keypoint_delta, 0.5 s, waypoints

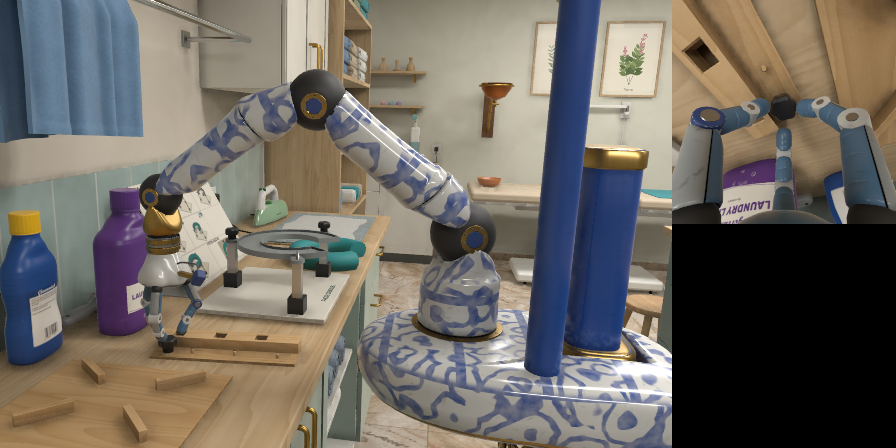R -304 401 964, 0 100 0, -90 0 -44, 32, tips 0 -25 146, 20 12 146, -21 12 145. Base. Camera 452, 0 20 98, 100 -2 0

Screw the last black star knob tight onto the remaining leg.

R500518500483501492515500508t500503500i498499500m502499500 B500500500
